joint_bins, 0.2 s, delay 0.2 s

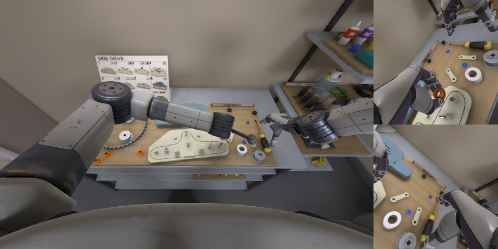R joints -40 134 -9 126 2 -27 131, 448 -360 162, 0 0 -100, 100 0 0, 96, tips 15 -12 123, 21 106 124, 4 106 125, -13 107 122, -28 104 102. L joints 77 0 -102 97 38 -70 80, 449 -171 137, 0 0 -100, -86 50 0, 18, tips 16 -29 124, 24 -62 125, 6 -63 125, -10 -43 56, -22 -42 51. Torso joints 755. Base. Head 0 54. Camera 123 0 676, 58 0 -81, 0 -100 0

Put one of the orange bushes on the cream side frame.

128 128 128 128 128 128 128 255 128 128 128 128 128 128 128 128 128 128 128 128 128 128 128 121 127 124 126 119 131 132 8 128 128 128 128 128 128 128 128 128 128 128 128 128 128 128 128 128 128 128 128 128
